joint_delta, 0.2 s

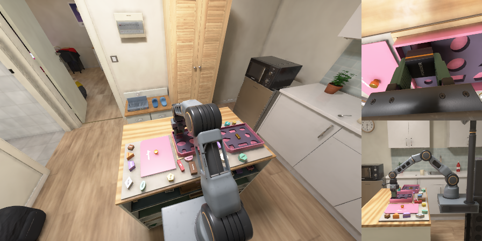R joints -2 40 85 0 55 0, 584 21 972, -1 0 -100, 4 -100 0, 43. Torso joints 546. Base. Camera 21 147 1581, 73 -18 -66, -24 -97 0

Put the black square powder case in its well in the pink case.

R499518506500477500491 B500500500
